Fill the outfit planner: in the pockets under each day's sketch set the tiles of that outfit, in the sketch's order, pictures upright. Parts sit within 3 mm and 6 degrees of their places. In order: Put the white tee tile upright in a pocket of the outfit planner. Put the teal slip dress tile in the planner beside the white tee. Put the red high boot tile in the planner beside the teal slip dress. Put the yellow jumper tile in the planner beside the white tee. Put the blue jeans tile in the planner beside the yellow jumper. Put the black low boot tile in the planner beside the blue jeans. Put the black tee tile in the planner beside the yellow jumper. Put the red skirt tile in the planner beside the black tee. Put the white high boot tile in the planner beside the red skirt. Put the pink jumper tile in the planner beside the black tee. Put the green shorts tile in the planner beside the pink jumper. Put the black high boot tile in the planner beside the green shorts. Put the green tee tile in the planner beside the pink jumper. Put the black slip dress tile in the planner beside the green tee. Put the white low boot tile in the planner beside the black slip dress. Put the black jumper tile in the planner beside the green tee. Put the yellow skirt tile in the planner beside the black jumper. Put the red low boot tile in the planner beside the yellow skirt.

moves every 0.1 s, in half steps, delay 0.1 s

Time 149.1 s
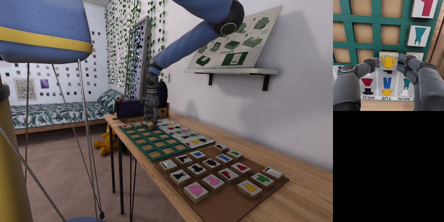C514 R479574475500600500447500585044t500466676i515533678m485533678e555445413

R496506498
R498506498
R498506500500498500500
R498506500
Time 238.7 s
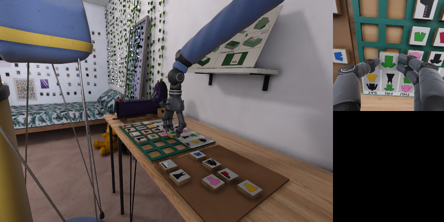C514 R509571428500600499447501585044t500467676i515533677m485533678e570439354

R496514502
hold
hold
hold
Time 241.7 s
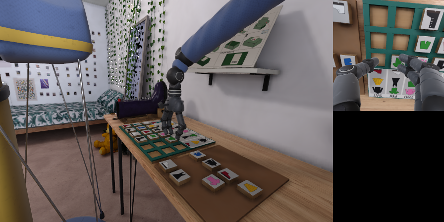C514 R509568412500600500446500584051t500463676i515536677m485536678e570435336

R505496390e478486369
R505500390i500501501e472482365
R505498392e464478364
R505498392e455476362
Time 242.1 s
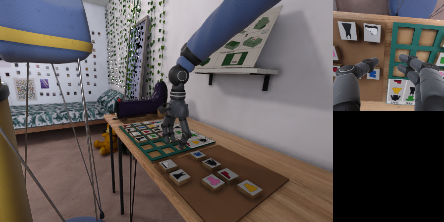C514 R511568388500600500446500584052t500463676i515537678m485536678e564431308

R503500390e449470360
R503502396
R504502406
R502508424
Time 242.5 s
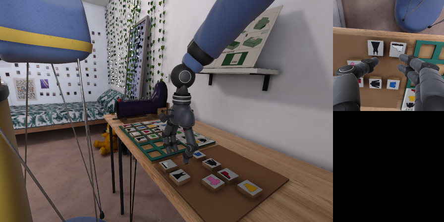C514 R512568365500600500446500584052t500463676i515537678m485536678e552425281

R501514444
R501518470
R500516490
R498510500
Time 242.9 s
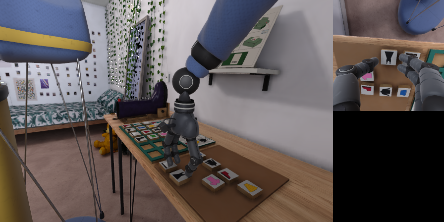C514 R512572357500600499446500584052t500463676i515537678m485536678e547424273

hold
hold
hold
R496504500
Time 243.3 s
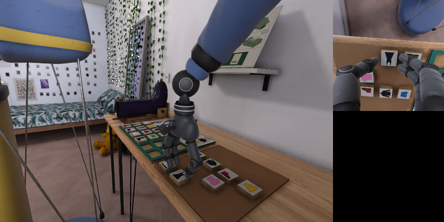C514 R512573357500600499446501584052t500463676i515537678m485536678e547425273

R496512502
R498518502
R498520502502500500500
R496518500
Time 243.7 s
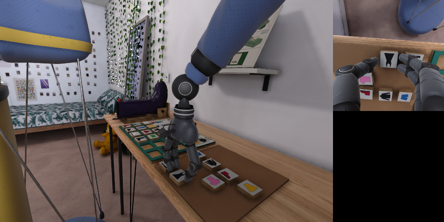C514 R512577357500600500446500584052t500463676i515537678m485536678e548426275

R496510500
R498504500
Rm500501501
Ri500501500
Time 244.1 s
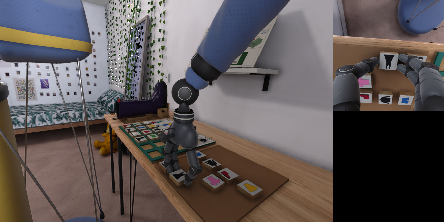C514 R512579357500600500446500584051t500463676i515536678m485535678e548427275

R496498502m500502501
hold
Rt500504501i500496500m500497501
Rt500504500i500495500m500495500
Rt500505500i500495500m500495500
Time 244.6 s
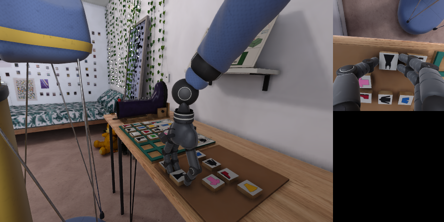C514 R512579357500600500446500584048t500464677i515534678m485534679e548427275

Rt500504499i500497499m500497499
Rt500513497i500491498m500491498
Rt500521494i500485496m500485496
R498496500t500523493i500483495m500483495
R498486500i500482495m500482495
R496472504t500522493
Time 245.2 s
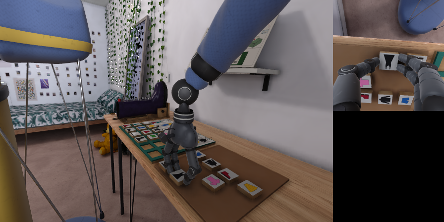C514 R512578357500600500446500584044t500466676i515533678m485533678e548427275

R493458518
R488450537e515490523
R477458565
R470474592
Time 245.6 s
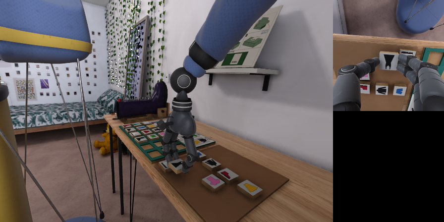C514 R510569365500600501446499584044t500466676i515533678m485533678e552426281

R467488602
R467496602498498500500e556530635
R467498602
R467496602
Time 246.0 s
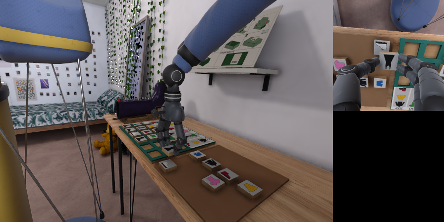C514 R503568387500600500445500584044t500466676i515533678m485533678e565433312

R467496602
R467498600e520522627
R468502596e512520620
R472506585e505518602
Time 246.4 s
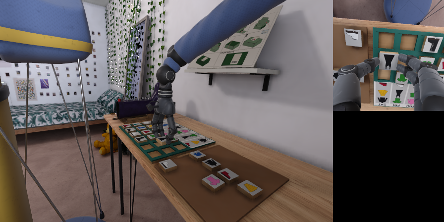C514 R497568409500600500445500584044t500466676i515533678m485533678e569439342

R477514563e499520570
R484522541e496520542
R491524520
R496518506
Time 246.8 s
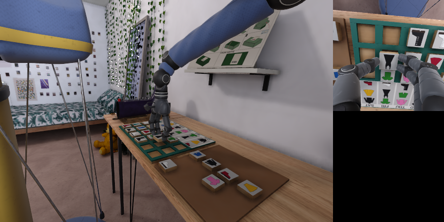C514 R494573419500600499445501584044t500466676i515533678m485533678e569443355

R498508500
hold
hold
R496498500
hold
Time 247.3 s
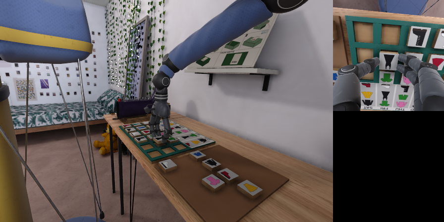C514 R494574419500600500445500584044t500466676i515533678m485533678e568444355

hold
R496500500
R496504500
R496506500
R498506500
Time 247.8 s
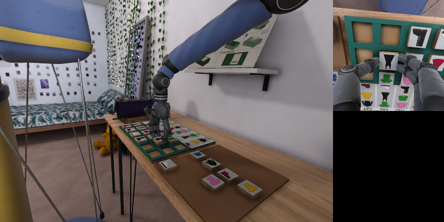C514 R494576419500600500445500584044t500466676i515533678m485533678e568445355

R498506500
R498506498
R496504498
R496502500
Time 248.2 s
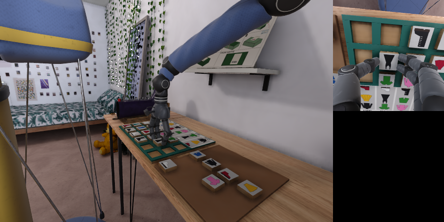C514 R494577419500600500445500584044t500466676i515533678m485533678e568446354

hold
R498498500
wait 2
Rt500517495i500487497m500486497
Rt500506499i500495499m500495499
Rt500499500i500501500m500501500
Rt500498500i500502500m500502500
Rt500498500i500503500m500503500
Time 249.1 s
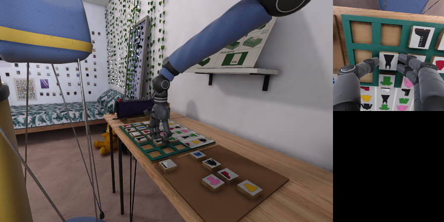C514 R494578419500600500445500584048t500464677i515535678m485534678e568447354

hold
Rt500499500
R498486500
R498472496i500501500m500501500
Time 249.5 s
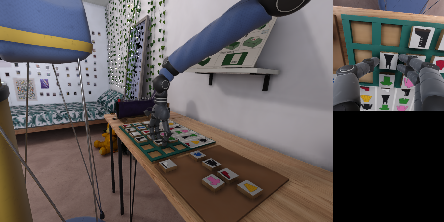C514 R494577419500600500445500584051t500463677i515536678m485536678e568446354

R501458476m500501500
R508454452
R512464421500502500500e503464400
R517480399e494468372
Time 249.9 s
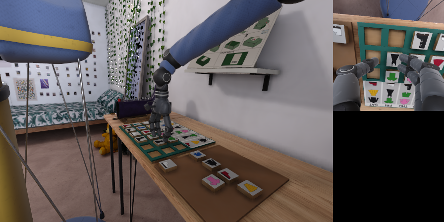C514 R496568409500600500446500584052t500463677i515537678m485537678e569440342

R519492391500504500500e483474353
R519498391e473476347
R517500397498502500500
R516502407498502500500
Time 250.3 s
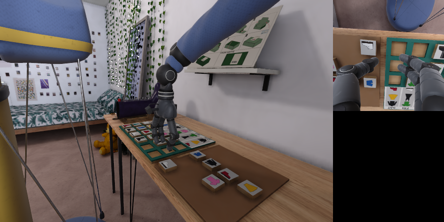C514 R500568385500600500447500585052t500463677i515537678m485537678e564434311

R512510423500504500500
R509516443
R505518470
R500516490
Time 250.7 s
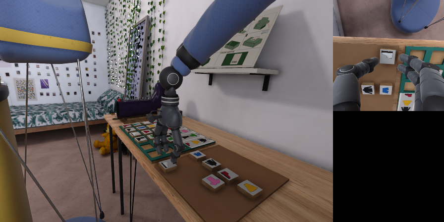C514 R502571373500600500449500586052t500462677i515537678m485537678e558432294

R498510500
R498502502500502498500
hold
hold
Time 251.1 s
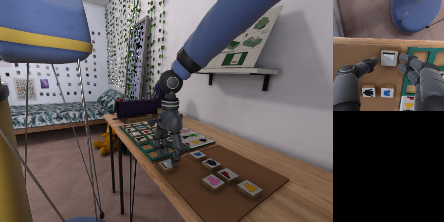C514 R503573372500600500450500586052t500462677i515537678m485537678e558433294

R496504502
R496512504
R498518504e502502510
R498520502e500504508
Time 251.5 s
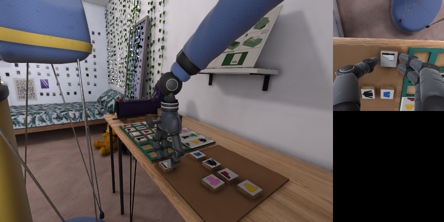C514 R502576373500600500450500586052t500462677i515537678m485537678e558434296

R498516502500502500500
R496512500
hold
R498500500
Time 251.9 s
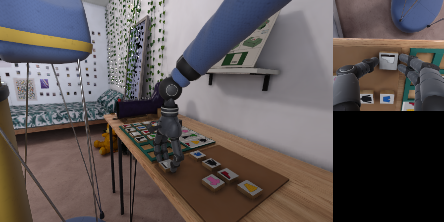C514 R502579373500600500450500587052t500462677i515537678m485537678e559436297

hold
hold
Rt500505500i500496500m500496500
Ri500495500m500495500
Rt500505500i500495500m500495500
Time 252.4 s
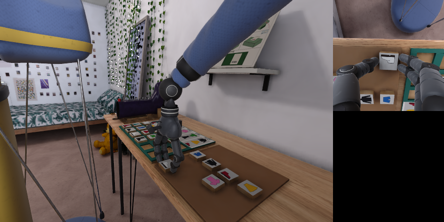C514 R503579373500600500450500587049t500464677i515535678m485535678e558436297

Rt500504499i500498499m500497499
Rt500512497i500492498m500491498
Rt500520493i500486496m500485496
R496494500t500522492i500484496m500483495
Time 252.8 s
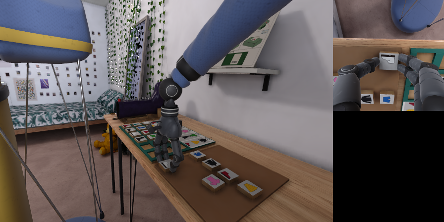C514 R503579373500600500450500587045t500467676i515534678m485534678e558436297

R496484500t500522493i500483496m500482495
R496472504
R487458517
R476450535
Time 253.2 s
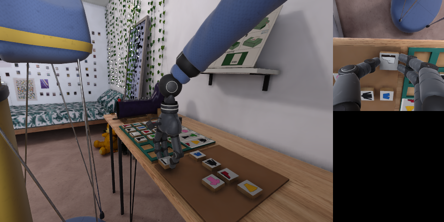C514 R501573374500600500450500587044t500468676i515534678m485534678e559434297

R461460560498498500500
R448476581
R442488589498498500500
R440496589
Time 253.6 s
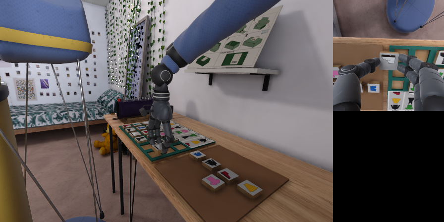C514 R492568390500600500449500586044t500468676i515534678m485534678e566440323

R442500585500498500500
R446504579
R455512562500498500500
R466522546e495526562
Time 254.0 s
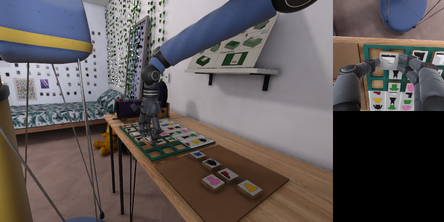C514 R481569407500600499448501586044t500468676i515534678m485534678e567449352

R481522525e497516524
R494520508
R498510500
R498502500
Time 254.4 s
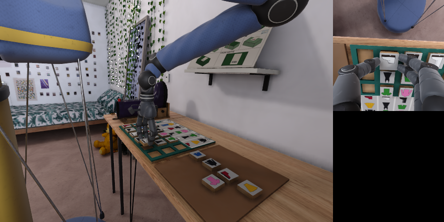C514 R479574410500600499448501585044t500468676i515534678m485534678e566452357

hold
hold
R498502500500498500500
R500506498
R500506498
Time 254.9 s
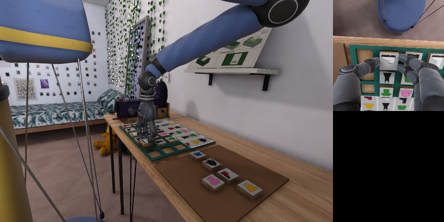C514 R480575410500600499447500585044t500468676i515534678m485534678e566453356

R498506500
R496506500
R496506500
R498504500
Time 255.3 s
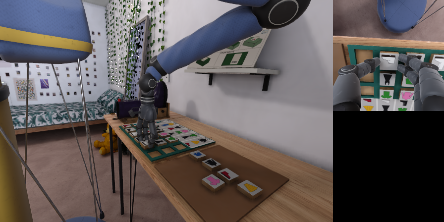C514 R480577410500600499447500585044t500468676i515534678m485534678e566454355

R498502500
R498500500
hold
hold
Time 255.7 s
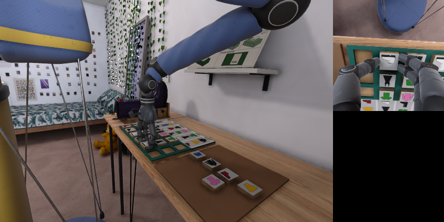C514 R480578410500600500447500585044t500468676i515534678m485534678e565454355

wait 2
R496500500
hold
R498500500500500500500
hold
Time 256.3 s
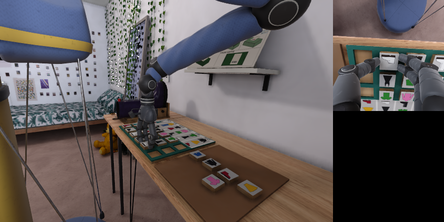C514 R480578410500600500447500585044t500467676i515534678m485534678e565454354

hold
Rt500516496i500487497m500486497
Rt500505499i500495499m500495499
Rt500499500i500501500m500501500
Rt500498500i500502500m500502500
Rt500498500i500502500m500502500
Rm500502500
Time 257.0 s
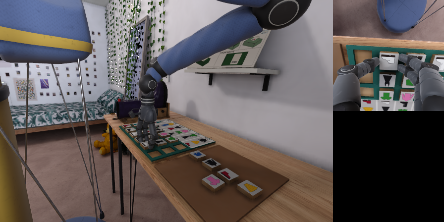C514 R480578410500600500447500585049t500465676i515536678m485536678e565454355

R496498500i500501500
R496486500i500501500
R498474500500502500500
R500472498500512500500t500498500i500499500
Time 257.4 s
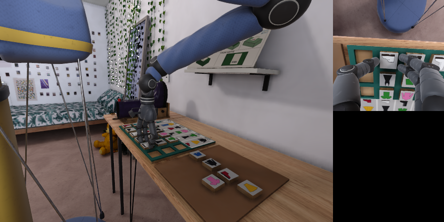C514 R480575410500600500448500585050t500464676i515537678m485537678e566453355

R504476496500524500500i500499500
R518476489500532500500i500500501e508472466
R533474482500536500500
R551476472500538500500
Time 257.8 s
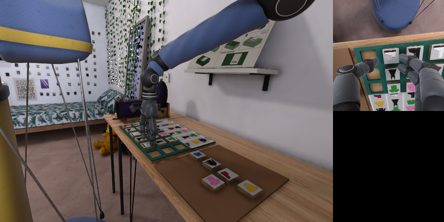C514 R484570408500600500468500595052t500462676i515537678m485537678e567448349

R566484465500538500500
R572492461500538500500i500500499
R576496460500540500500e491458388
R576496460500540500500
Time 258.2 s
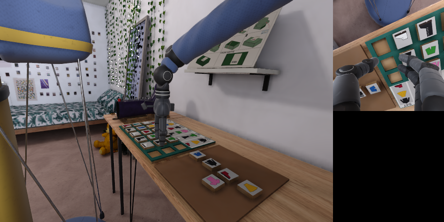C514 R500568399499600500497500600052t500462676i515536678m485537678e567439326

R576496460500538498500
R576498458500538498500
R576498460500538500500
R576496460500538500500
